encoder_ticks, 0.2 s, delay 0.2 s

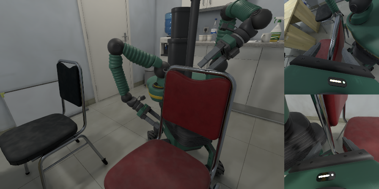R joints 85 55 -2 138 44 48 -20, 193 -255 523, 47 70 -54, 86 -49 11, 85. L joints 3 -1 22 109 47 73 31, 333 -94 883, -17 -68 -72, -50 68 -53, 85. Torso joints 325. Base. Camera 891 -476 1029, -91 16 -39, 18 98 -3
3019,2671,2028,3619,2553,2599,1825,85,2082,2039,2303,3291,2581,2881,2404,85,325,0,0,2048

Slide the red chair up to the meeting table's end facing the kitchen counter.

3022,2700,2065,3645,2603,2542,1791,85,2066,2060,2318,3311,2587,2828,2396,85,325,0,0,2048
